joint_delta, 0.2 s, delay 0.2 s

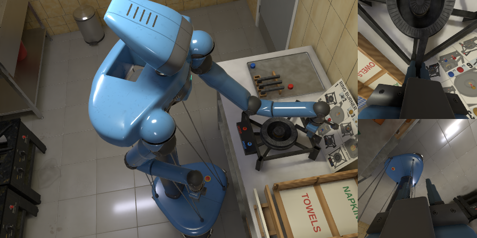R joints 1 -40 140 0 -100 -1, 196 -217 109, 0 0 -100, 0 -100 0, 44. L joints 4 38 71 0 -109 158, 642 259 197, 0 0 -100, 30 96 0, 13. Torso joints 811. Base. Camera 500 -714 1716, -30 47 -83, 92 37 -12

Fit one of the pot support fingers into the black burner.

R501500500500500499500 L484514449503539546487 B500500500
